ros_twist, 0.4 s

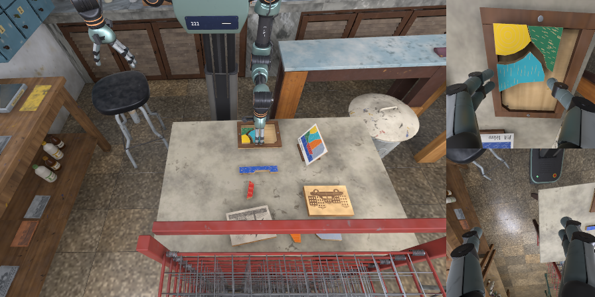R 368 -365 425, 0 0 -100, 0 100 0, 126, tips 0 -75 146, 12 74 147, -12 74 147. L 411 226 43, 0 1 -100, -100 -6 0, 88, tips 0 54 146, 12 -52 147, -12 -52 147. Base. Camera 1127 145 968, -55 -8 -83, -7 100 -5

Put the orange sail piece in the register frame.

right_twist: {linear: {x: 0.000, y: 0.000, z: 0.000}, angular: {x: 0.00, y: 0.00, z: 0.00}}
right_gripper: {position: 0.126}
right_thumb: {thumb_x: 0.000, thumb_y: 0.000, thumb_z: 0.000}
right_index: {index_x: 0.000, index_y: 0.000, index_z: 0.000}
right_middle: {middle_x: 0.000, middle_y: 0.000, middle_z: 0.000}
left_twist: {linear: {x: 0.000, y: -0.001, z: 0.037}, angular: {x: 0.00, y: 0.00, z: 0.00}}
left_gripper: {position: 0.097}
left_thumb: {thumb_x: 0.000, thumb_y: 0.010, thumb_z: 0.000}
left_index: {index_x: 0.000, index_y: -0.014, index_z: 0.000}
left_middle: {middle_x: 0.000, middle_y: -0.012, middle_z: 0.000}
cmd_vel: {linear: {x: 0.000, y: 0.000}, angular: {z: 0.000}}
